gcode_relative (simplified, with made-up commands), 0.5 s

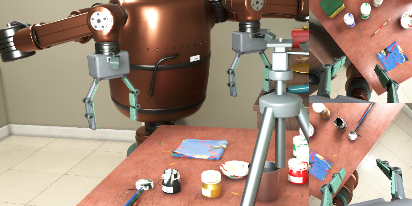R 568 -397 148, 0 0 -100, 11 -99 0, 110. L 541 66 153, 0 0 -100, -10 -99 0, 105. Camera 1716 -796 511, -88 40 -26, 43 90 -7

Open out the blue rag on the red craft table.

T1 G91 G1 X-25.3 Y102.0 Z-25.0 A0.2 B-0.1 C12.7 S43.1
T2 G91 G1 X-50.5 Y-4.0 Z-6.7 A0.0 B-0.3 C-12.6 S37.7
